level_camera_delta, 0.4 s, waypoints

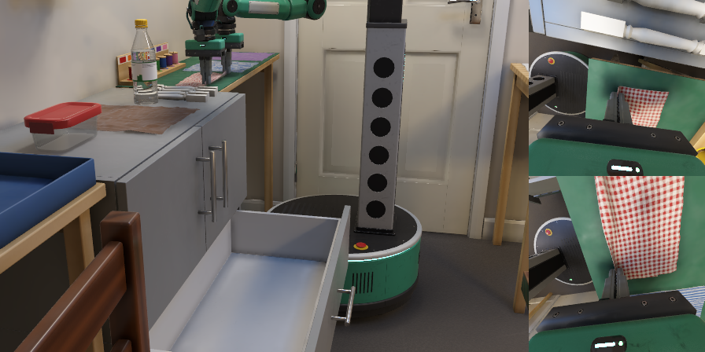R -127 308 2029, 0 100 1, -98 0 22, 2. L -177 308 1830, 1 100 -1, -98 1 21, 2. Base. Camera 1127, 0 32 95, 100 0 0

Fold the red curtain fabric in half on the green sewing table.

R501501500500500500498 L501501500501500500498
